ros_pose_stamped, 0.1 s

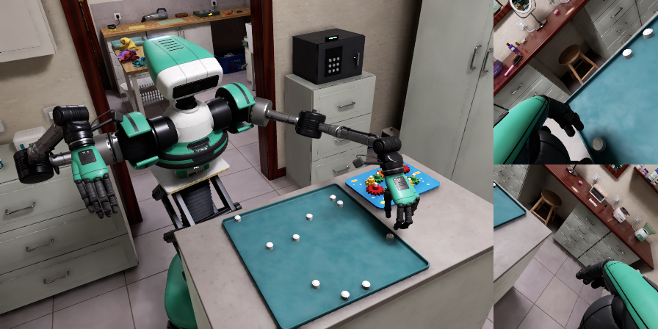R 359 -381 1147, 0 -1 -100, 100 -8 0, 96, tips 15 -12 123, 21 106 124, 4 106 125, -13 107 122, -28 104 102. L 728 309 943, 0 0 -100, -94 35 0, 36, tips 15 -21 125, 24 -72 126, 6 -72 125, -10 -40 66, -21 -39 60. Base. Camera 1177 -467 1665, -72 45 -52, 57 82 -7
right_pose: {position: {x: 0.3594, y: -0.3813, z: 1.1472}, orientation: {x: 0.736, y: 0.677, z: -0.004, w: 0.001}}
right_gripper: {position: 0.0960}
right_thumb: {thumb_x: 0.0149, thumb_y: -0.0120, thumb_z: 0.1231}
right_index: {index_x: 0.0211, index_y: 0.1057, index_z: 0.1242}
right_middle: {middle_x: 0.0039, middle_y: 0.1063, middle_z: 0.1253}
right_ring: {ring_x: -0.0125, ring_y: 0.1067, ring_z: 0.1216}
right_little: {little_x: -0.0281, little_y: 0.1044, little_z: 0.1022}
left_pose: {position: {x: 0.7282, y: 0.3087, z: 0.9428}, orientation: {x: 0.572, y: -0.821, z: -0.001, w: 0.001}}
left_gripper: {position: 0.0365}
left_thumb: {thumb_x: 0.0153, thumb_y: -0.0208, thumb_z: 0.1248}
left_index: {index_x: 0.0242, index_y: -0.0722, index_z: 0.1256}
left_middle: {middle_x: 0.0064, middle_y: -0.0724, middle_z: 0.1255}
left_ring: {ring_x: -0.0097, ring_y: -0.0401, ring_z: 0.0661}
left_little: {little_x: -0.0215, little_y: -0.0393, little_z: 0.0596}
base: {forward: 0.0000, left: 0.0000, turn_left: 0.000}

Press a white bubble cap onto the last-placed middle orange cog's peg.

right_pose: {position: {x: 0.3592, y: -0.3807, z: 1.1481}, orientation: {x: 0.736, y: 0.677, z: -0.003, w: 0.001}}
left_pose: {position: {x: 0.7328, y: 0.2987, z: 0.9204}, orientation: {x: 0.561, y: -0.828, z: 0.001, w: -0.003}}
left_gripper: {position: 0.0366}
left_thumb: {thumb_x: 0.0151, thumb_y: -0.0208, thumb_z: 0.1248}
left_index: {index_x: 0.0242, index_y: -0.0723, index_z: 0.1256}
left_middle: {middle_x: 0.0063, middle_y: -0.0727, middle_z: 0.1254}
left_little: {little_x: -0.0207, little_y: -0.0392, little_z: 0.0591}
base: {forward: 0.0001, left: -0.0001, turn_left: 0.000}
